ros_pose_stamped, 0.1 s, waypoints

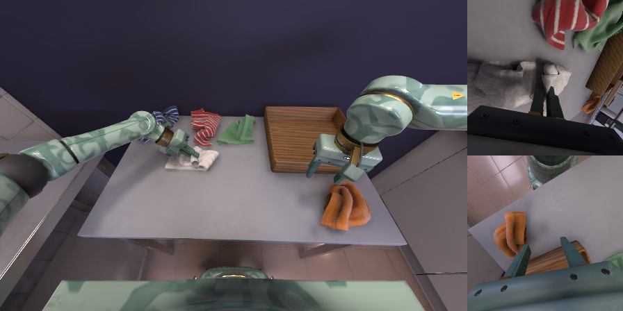R 363 -237 980, -1 0 -100, 27 96 0, 60. L 543 157 835, -1 -64 -77, 0 -77 64, 7. Base. Head 0 52. Camera 153 0 1337, 62 0 -79, 0 -100 0
right_pose: {position: {x: 0.3634, y: -0.2374, z: 0.9801}, orientation: {x: -0.134, y: -0.991, z: 0.000, w: 0.005}}
right_gripper: {position: 0.0597}
left_pose: {position: {x: 0.5432, y: 0.1572, z: 0.8355}, orientation: {x: 0.940, y: -0.002, z: -0.005, w: 0.341}}
left_gripper: {position: 0.0072}
base: {forward: 0.0000, left: 0.0000, turn_left: 0.000}
head: {pan: 0.000, tilt: 0.908}

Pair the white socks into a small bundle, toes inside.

right_pose: {position: {x: 0.3639, y: -0.2372, z: 0.9804}, orientation: {x: -0.141, y: -0.990, z: 0.002, w: 0.002}}
left_pose: {position: {x: 0.5439, y: 0.1648, z: 0.8336}, orientation: {x: 0.926, y: 0.001, z: -0.004, w: 0.377}}
left_gripper: {position: 0.0044}
base: {forward: -0.0002, left: 0.0001, turn_left: 0.000}
head: {pan: 0.002, tilt: 0.907}
